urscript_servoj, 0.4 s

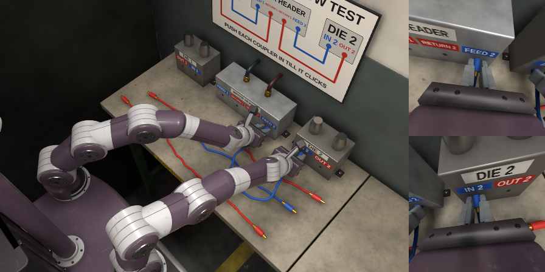R joints 9 10 82 29 51 10 123, 668 -253 57, 79 1 -61, 2 -100 0, 17. L joints -34 51 13 64 101 -27 101, 666 -101 55, 79 1 -61, 1 -100 0, 17. Torso joints 649. Base. Camera 40 -517 1117, 36 43 -83, 72 -69 -4
servoj([0.1529, 0.1726, 1.4387, 0.5108, 0.8903, 0.1735, 2.1552]) # right
rq_move(210) # right
servoj([-0.5956, 0.8879, 0.2248, 1.1141, 1.7653, -0.4737, 1.7591]) # left
rq_move(210) # left
set_torso([0.649])
set_base([0.000, 0.000, 0.0000])

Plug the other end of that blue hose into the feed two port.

servoj([0.1531, 0.1830, 1.4171, 0.5221, 0.8827, 0.1755, 2.1636]) # right
rq_move(156) # right
servoj([-0.5942, 0.9000, 0.2138, 1.1064, 1.7820, -0.4742, 1.7393]) # left
rq_move(142) # left
set_base([-0.001, 0.000, -0.0003])
